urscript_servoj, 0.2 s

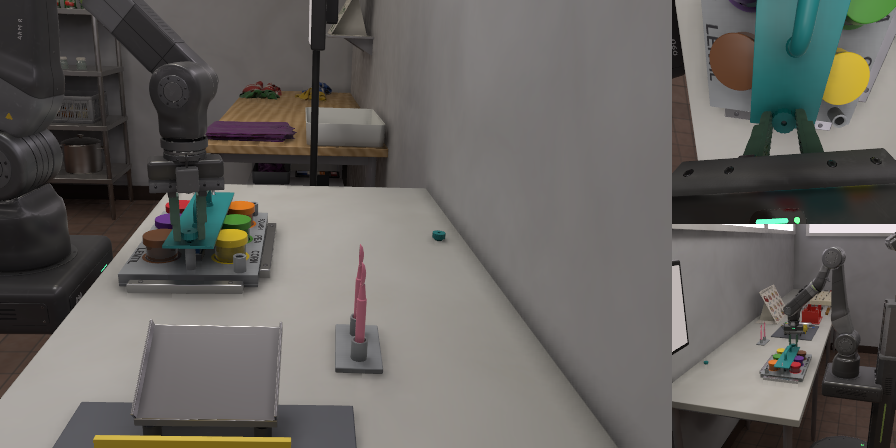R joints 8 20 114 0 47 -112, 375 -110 948, 0 0 -100, 97 25 0, 26. Torso joints 453. Base. Camera 558 -971 1268, 6 94 -33, 100 -5 4
servoj([0.1386, 0.3446, 1.9829, 0.0003, 0.8127, -1.9630])
rq_move(194)
set_torso([0.453])
set_base([0.000, 0.000, 0.0000])

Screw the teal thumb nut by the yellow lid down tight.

servoj([0.1394, 0.3432, 1.9827, 0.0002, 0.8149, -1.5362])
rq_move(202)
